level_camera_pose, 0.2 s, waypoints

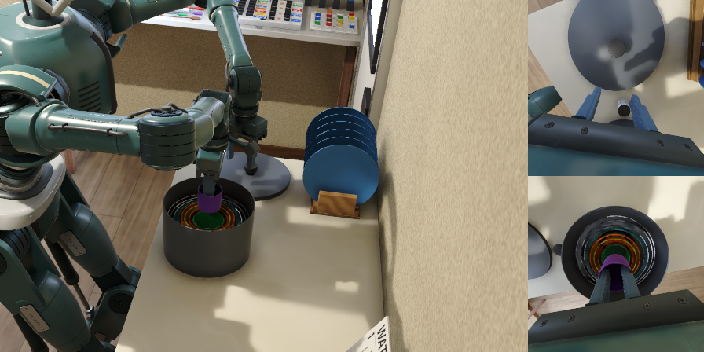R -40 927 1293, -1 100 0, -8 0 -100, 21. L 23 982 1518, 1 100 -1, 82 -1 -57, 52. Base. Camera 1081, 5 56 83, 100 -8 0
R490732573499600500492500400021 L506745630501600499582499443052 B500500500

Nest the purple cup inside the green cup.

R490739573499600500492500400025
